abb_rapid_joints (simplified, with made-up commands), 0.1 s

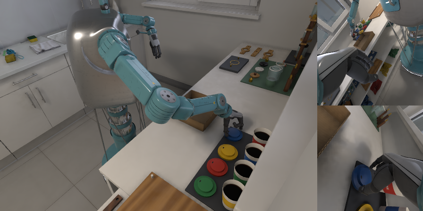R joints 47 65 -67 89 36 -38 30, 522 -440 37, 6 -25 -97, 98 18 1, 47, tips 15 4 124, 15 89 125, 6 44 74. L joints 23 76 -29 129 96 -59 -41, 327 248 164, 0 0 -100, -18 98 0, 29, tips 15 -25 124, 21 -69 125, 4 -69 125. Torso joints 328. Base. Camera 53 -985 743, 16 76 -63, 96 -27 -7
T_ROB_R: MoveAbsJ [47.4,65.2,-66.8,89.5,36.1,-37.8,30.2], v10, fine, tool0;
T_ROB_R: g_MoveTo 46.8;
T_ROB_R: Set_thumb [14.8,4.5,124.5];
T_ROB_R: Set_index [14.9,88.7,125.3];
T_ROB_R: Set_middle [6.4,43.9,73.8];
T_ROB_L: MoveAbsJ [22.7,76.4,-29.3,129.5,95.5,-59.5,-41.2], v10, fine, tool0;
T_ROB_L: g_MoveTo 29.3;
T_ROB_L: Set_thumb [14.7,-24.8,124.4];
T_ROB_L: Set_index [21.2,-69.0,125.0];
T_ROB_L: Set_middle [3.8,-69.2,125.1];
Set_torso [327.9];
Set_base [0.0,0.0,0.0];

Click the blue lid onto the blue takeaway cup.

T_ROB_R: MoveAbsJ [46.8,64.8,-66.7,88.9,35.4,-37.2,30.7], v50, fine, tool0;
T_ROB_R: g_MoveTo 46.6;
T_ROB_R: Set_thumb [14.8,4.6,124.5];
T_ROB_R: Set_index [15.0,88.9,125.2];
T_ROB_R: Set_middle [6.4,43.9,74.0];
T_ROB_L: g_MoveTo 29.6;
T_ROB_L: Set_thumb [14.9,-24.6,124.4];
T_ROB_L: Set_index [21.3,-69.0,125.0];
T_ROB_L: Set_middle [3.8,-69.1,125.1];
Set_base [0.1,-0.1,0.0];
